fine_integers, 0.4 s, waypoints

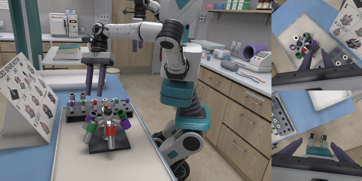R 299 57 281, 0 0 -100, 0 -100 0, 128. L 355 529 164, -7 44 -90, 99 -6 -10, 40. Base. Camera 13 1221 486, 22 -90 -37, -96 -26 6
29895,5747,28097,31412,7,17,12800,35530,52893,16444,-20175,-18498,-3572,4019,0,0,0

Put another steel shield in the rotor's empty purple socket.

29906,5740,28091,31420,7,-2,12800,43409,44857,15495,-25301,-15028,-2733,4019,3,1,-1
